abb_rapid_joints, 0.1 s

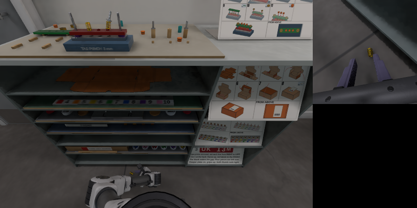R joints -58 51 142 82 -6 -82 35, 595 153 67, 32 66 -68, 90 -44 -1, 36. Torso joints 257. Base. Head 0 42. Camera 254 0 1055, 74 0 -67, 0 -100 0
MoveAbsJ [-58.2,50.6,141.7,81.5,-5.8,-81.7,35.4], vmax, fine, tool0;
g_MoveTo 35.8;
Set_torso [256.7];
Set_base [0.0,0.0,0.0];
Set_head [-0.1,42.1];

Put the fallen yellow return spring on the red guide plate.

MoveAbsJ [-58.3,50.0,141.0,79.9,-5.4,-80.6,36.2], vmax, fine, tool0;
Set_base [0.3,0.2,0.0];
